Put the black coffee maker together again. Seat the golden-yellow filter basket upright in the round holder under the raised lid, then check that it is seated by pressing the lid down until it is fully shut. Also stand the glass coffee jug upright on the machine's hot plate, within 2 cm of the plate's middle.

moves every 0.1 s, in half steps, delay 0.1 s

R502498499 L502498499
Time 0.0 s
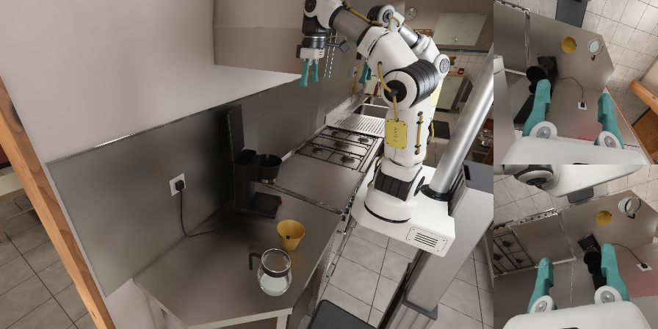C529 R611543482500600500442500418072e678533495 L550539443500600500442500418072e593528391

L495508493499490503500
L484524487500476507500
L468538478499462516500
L457544474500452522496
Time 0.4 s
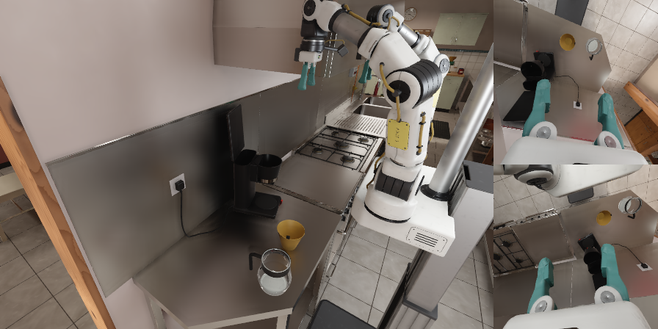C529 R611543483500600500442500418072e677532495 L548542442497600500451498413072e593528389

L451546471499448527500e519500472
L448548468502446530500e523500474
L449548465501446533500e530498479
L451548461502448535500e534498482
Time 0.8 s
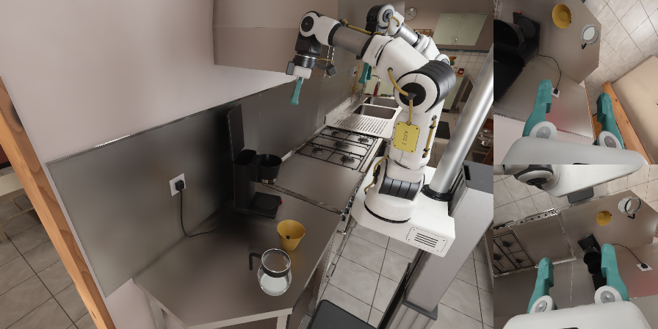C529 R611543482500600500442500418072e677533495 L537552437480598496485493401068e597528384

L453548457502448538500e537496487
L455548453502450538496e536498489
L459548448503450539500e539498493
L461548444504452541495e539498497
